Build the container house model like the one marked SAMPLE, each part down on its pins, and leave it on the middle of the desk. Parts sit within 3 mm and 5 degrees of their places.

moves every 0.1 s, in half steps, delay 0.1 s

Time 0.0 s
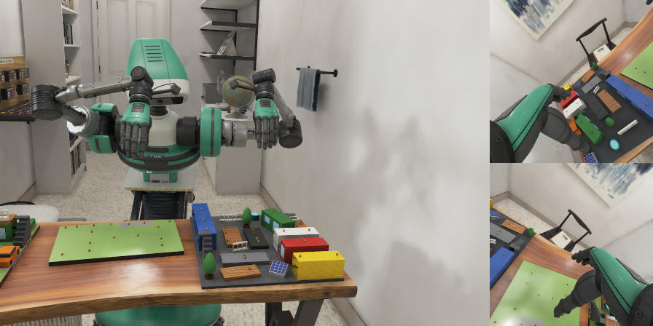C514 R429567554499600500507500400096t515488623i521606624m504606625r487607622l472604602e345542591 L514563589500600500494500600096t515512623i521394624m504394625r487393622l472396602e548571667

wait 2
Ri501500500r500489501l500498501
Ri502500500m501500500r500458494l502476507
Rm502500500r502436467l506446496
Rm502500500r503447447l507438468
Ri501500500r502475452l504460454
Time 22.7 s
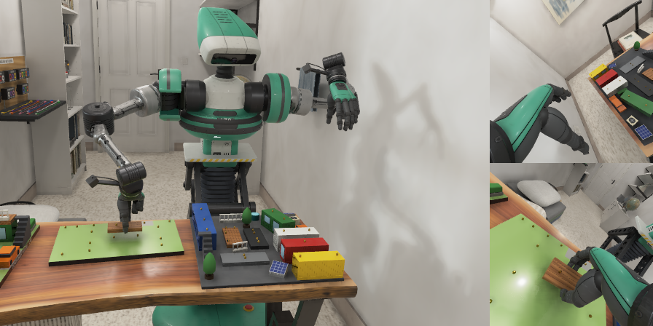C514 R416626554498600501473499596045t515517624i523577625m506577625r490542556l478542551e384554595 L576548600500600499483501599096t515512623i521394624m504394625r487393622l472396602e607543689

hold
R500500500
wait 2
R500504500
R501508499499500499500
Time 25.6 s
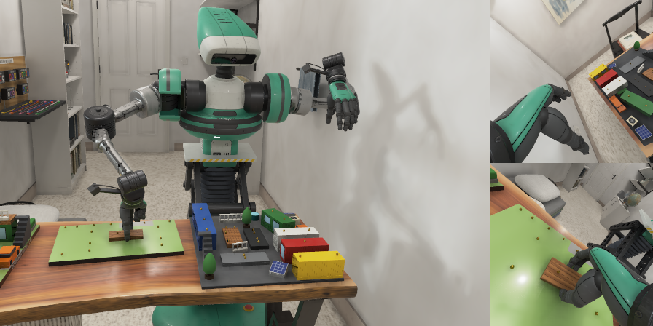C514 R418633554499600499476500597044t517516624i524575625m506576625r490543556l478542551e385557595 L576548599500600500483500599096t515512623i521394624m504394625r487393622l472396602e607543689

R515500516501506499500
R513500515501504499500i498489498
hold
hold
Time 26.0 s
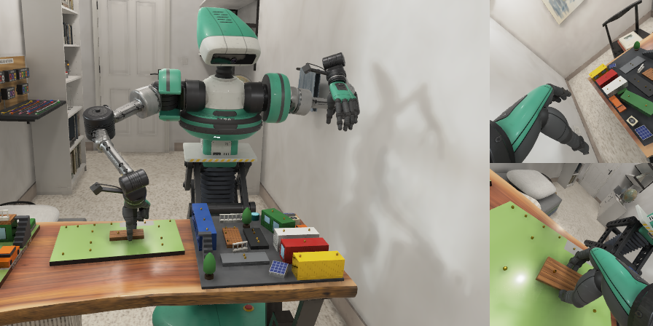C514 R420633555500600499480501598044t517515625i524574625m507575625r490543556l478542551e384557596 L576548599500600500483500599096t515512623i521394624m504394625r487393622l472396602e607543689

R507500507
hold
hold
hold
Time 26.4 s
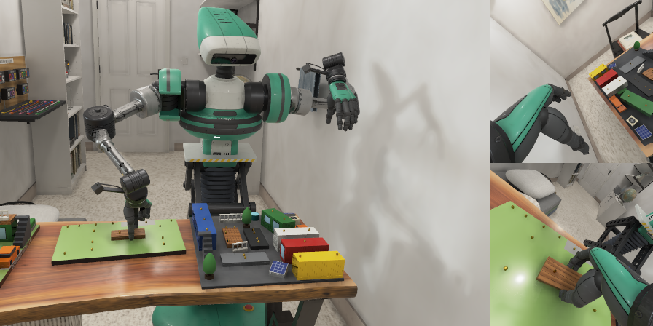C514 R420633556500600499481501598044t516515625i524574625m507575625r490543556l478542551e384558596 L576548600500600499483500599096t515512623i521394624m504394625r487393622l472396602e607543689

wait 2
R503498503t500531492i499489498m499487497
Rt500514498i500495499m499494499
Rt500499500i500501500m501500500
Rm500501500
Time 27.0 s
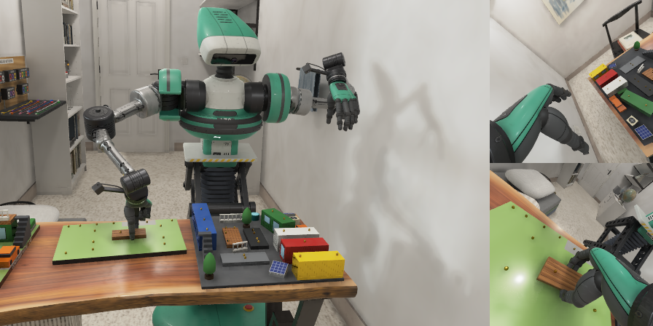C514 R421633556500600500481500598046t516515625i524575625m507577625r490543556l478542551e384558596 L576548600500600499483500599096t515512623i521394624m504394625r487393622l472396602e607543689

Rt500498500i500501500m500501500
Rt500499500i500502500m500502500
R500498500t500497500i500504500m500504500
R500496500t500495500i500506500m500506500r500499502l501498504
R500482500t499497500m499504500r500498506l500499503
R503468503500502500500t499504500i500496500m499496500r500498510l501498508
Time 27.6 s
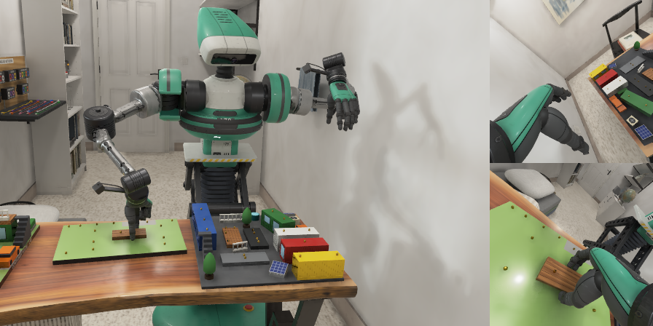C514 R421632556500600500481500598055t516511625i524580625m507581625r490542556l478541551e384558596 L576548600500600499483501599096t515512623i521394624m504394625r487393622l472396602e607543689

R512456505500506500500t499508500i500495500m500495500e493480499
R527452509501510501500t500511500i500495500m500495500l501499505
R556456516500518500500t500505500i500495500m500495500
R582468527500528500500t500504500m500495500
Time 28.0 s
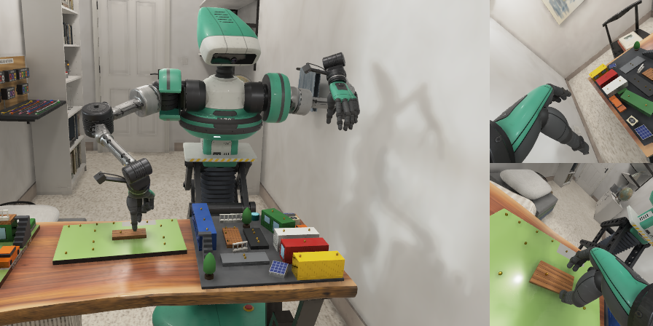C514 R423624557500600500484500599046t515516625i524577625m506578625r490540566l479539559e383554596 L576548600500600499483501599096t515512623i521394624m504394625r487393622l472396602e607543689

R597476533500534500500t500503499m500497500r500500499
R605476535500536500500t501513497i499494499m500494498r500500497l500500498
R607476534500536500500t500501500i499500500m500499500r501500500l501500500e523502484
R609478536500536500500i500501500r500500501l500500501
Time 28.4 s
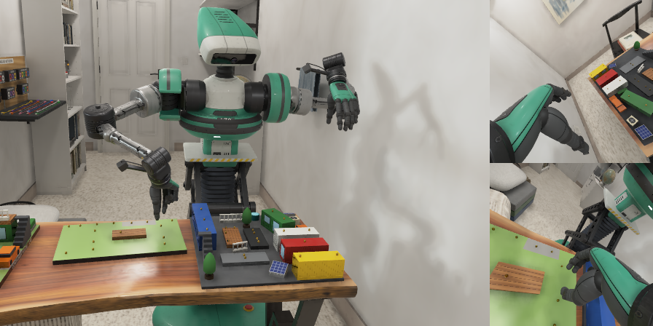C514 R442618563499600499507501600035t515522624i524572625m506573625r490540565l479539559e386556594 L576548600500600499483500599096t515512623i521394624m504394625r487393622l472396602e607543689

R609478536501538499500m500502501l500500501
R609482536501538499500
R609486536500538500500m500501500e535508483
R610488537499538499500e535506483
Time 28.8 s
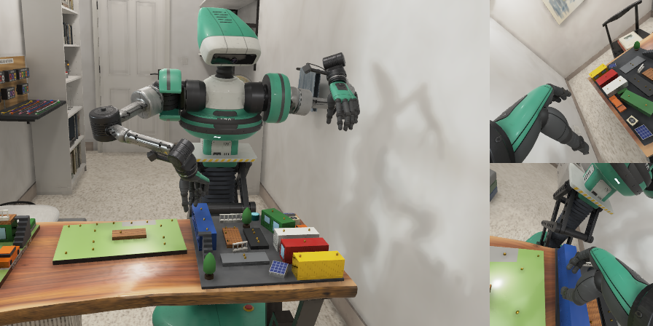C514 R465614571499600500533500594037t515521625i524573625m506573625r490540566l479539560e392557591 L576548600500600499483501599096t515512623i521394624m504394625r487393622l472396602e607543689

R610488537500538497500e538506483
R612488536500538497500
R607490534499538499500
R603494533499536499500
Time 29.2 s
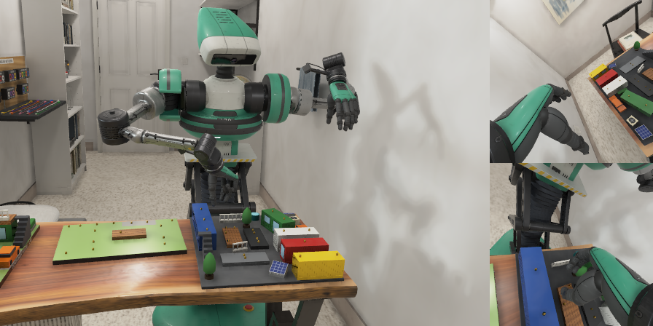C514 R488611579499600501557500582037t515521625i524573625m506573625r490540566l478539560e400558587 L576548600500600499483501599096t515512623i521394624m504394625r487393622l472396602e607543689

R587510530499530499500
R570530522499524499500e538514494
R543544513499516499500e525516499
R520546505e513518504
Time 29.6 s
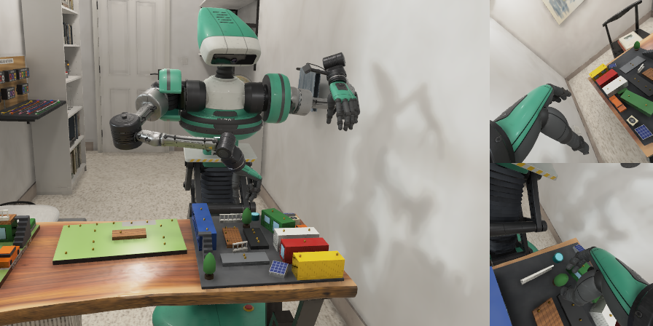C514 R506613585499600501573500568038t515521625i524573625m506573625r490540566l478539560e410561585 L576548600500600499483501599096t515512623i521394624m504394625r487393622l472396602e607543689

R506540503e506516505
R503526500
R501512501
R500504500500502500500
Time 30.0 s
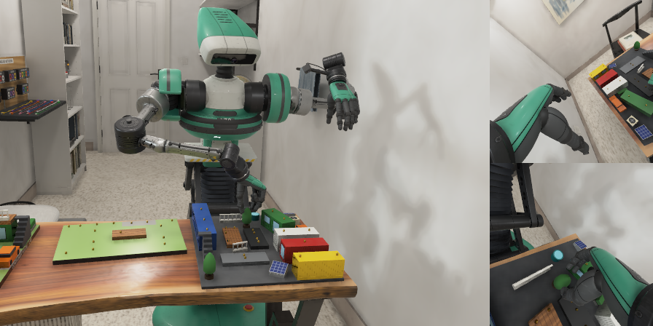C514 R509620586500600501575500566038t515521625i524573625m506573625r490540566l478539560e412564585 L576548600500600499483501599096t515512623i521394624m504394625r487393622l472396602e607543689

hold
R499500499500500500500
hold
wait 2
R497508500
